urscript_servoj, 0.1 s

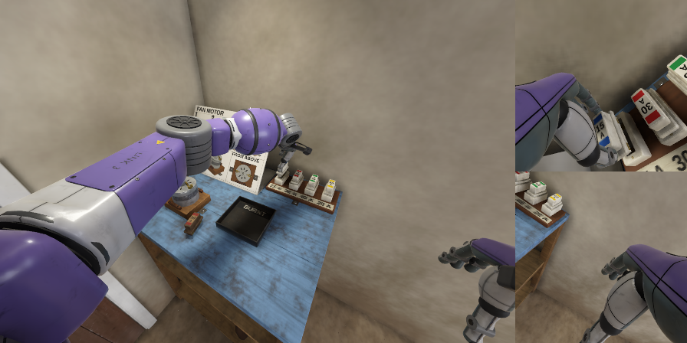R joints 90 55 -50 141 -126 102 -111, 434 -162 983, 0 0 -100, 100 0 0, 96, tips 15 -12 123, 21 106 124, 4 106 125, -13 107 122. L joints 119 29 -99 55 61 -57 35, 734 264 912, -1 26 -97, -100 -5 0, 33, tips 14 -13 124, 16 -78 125, 6 -45 63, -10 -43 56. Torso joints 388. Base. Head 31 35. Camera 175 46 1286, 70 43 -57, 52 -85 0
servoj([1.5679, 0.9541, -0.8710, 2.4544, -2.2067, 1.7817, -1.9418]) # right
rq_move(0) # right
set_thumb([0.015, -0.012, 0.123]) # right
set_index([0.021, 0.106, 0.124]) # right
set_middle([0.004, 0.106, 0.125]) # right
set_ring([-0.013, 0.107, 0.122]) # right
servoj([2.0704, 0.5067, -1.7239, 0.9529, 1.0665, -1.0018, 0.6176]) # left
rq_move(166) # left
set_thumb([0.014, -0.013, 0.124]) # left
set_index([0.016, -0.078, 0.125]) # left
set_middle([0.006, -0.045, 0.063]) # left
set_ring([-0.010, -0.043, 0.056]) # left
set_torso([0.388])
set_base([0.000, 0.000, 0.0000])
set_head([0.5474, 0.6030])

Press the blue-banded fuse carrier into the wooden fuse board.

servoj([2.0680, 0.5057, -1.7336, 0.9529, 1.0661, -0.9936, 0.6253]) # left
rq_move(207) # left
set_thumb([0.017, -0.040, 0.119]) # left
set_index([0.018, -0.052, 0.119]) # left
set_base([0.000, 0.000, 0.0001])
